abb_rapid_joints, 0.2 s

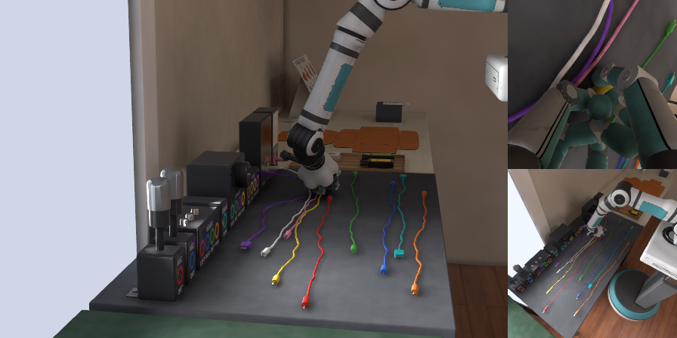R joints -11 74 82 127 -58 46, 563 -80 7, -14 -72 -68, -97 -3 23, 15, tips 0 13 126, 15 -7 146, 8 14 146, 14 -10 104, 22 8 81. Torso joints 812. Base. Camera 360 1984 519, 19 -96 -21, -98 -19 0
MoveAbsJ [-10.5,74.5,82.4,126.9,-58.5,46.4], vmax, fine, tool0;
g_MoveTo 14.8;
Set_thumb [0.0,12.6,125.5];
Set_index [14.9,-6.9,146.4];
Set_middle [8.1,13.9,146.3];
Set_ring [14.3,-10.1,104.4];
Set_little [21.8,8.4,81.1];
Set_torso [812.4];
Set_base [0.0,0.0,0.0];

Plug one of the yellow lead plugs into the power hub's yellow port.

MoveAbsJ [-11.6,70.6,86.3,125.8,-58.1,46.0], vmax, fine, tool0;
g_MoveTo 23.3;
Set_thumb [0.0,27.7,100.2];
Set_index [4.1,10.7,136.0];
Set_middle [8.3,-7.3,136.3];
Set_ring [12.0,-17.5,93.2];
Set_little [19.9,6.4,93.8];
Set_base [0.0,0.1,0.0];
